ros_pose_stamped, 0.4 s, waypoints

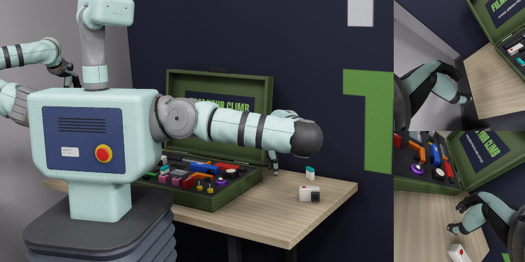R 381 -384 101, 1 1 -100, 91 42 1, 38, tips 13 14 105, 18 65 105, 4 65 105. L 415 312 311, 0 0 -100, -100 0 0, 44, tips 13 -11 105, 18 -68 106, 3 -68 106. Base. Camera -1389 -787 780, 90 33 -29, 32 -94 -6
right_pose: {position: {x: 0.3809, y: -0.3842, z: 0.1008}, orientation: {x: 0.538, y: 0.843, z: 0.005, w: 0.001}}
right_gripper: {position: 0.0383}
right_thumb: {thumb_x: 0.0126, thumb_y: 0.0140, thumb_z: 0.1045}
right_index: {index_x: 0.0181, index_y: 0.0645, index_z: 0.1051}
right_middle: {middle_x: 0.0039, middle_y: 0.0652, middle_z: 0.1050}
left_pose: {position: {x: 0.4149, y: 0.3115, z: 0.3111}, orientation: {x: 0.706, y: -0.708, z: -0.001, w: 0.001}}
left_gripper: {position: 0.0442}
left_thumb: {thumb_x: 0.0129, thumb_y: -0.0109, thumb_z: 0.1048}
left_index: {index_x: 0.0182, index_y: -0.0676, index_z: 0.1057}
left_middle: {middle_x: 0.0035, middle_y: -0.0679, middle_z: 0.1056}
base: {forward: 0.0000, left: 0.0000, turn_left: 0.000}

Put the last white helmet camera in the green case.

right_pose: {position: {x: 0.3918, y: -0.4838, z: 0.0704}, orientation: {x: 0.649, y: 0.761, z: 0.001, w: -0.002}}
right_gripper: {position: 0.0386}
right_thumb: {thumb_x: 0.0128, thumb_y: 0.0137, thumb_z: 0.1045}
right_index: {index_x: 0.0180, index_y: 0.0639, index_z: 0.1049}
right_middle: {middle_x: 0.0039, middle_y: 0.0653, middle_z: 0.1050}
left_pose: {position: {x: 0.4150, y: 0.3114, z: 0.3111}, orientation: {x: 0.706, y: -0.708, z: -0.001, w: 0.001}}
left_gripper: {position: 0.0444}
left_thumb: {thumb_x: 0.0130, thumb_y: -0.0110, thumb_z: 0.1048}
left_index: {index_x: 0.0182, index_y: -0.0673, index_z: 0.1057}
left_middle: {middle_x: 0.0035, middle_y: -0.0675, middle_z: 0.1056}
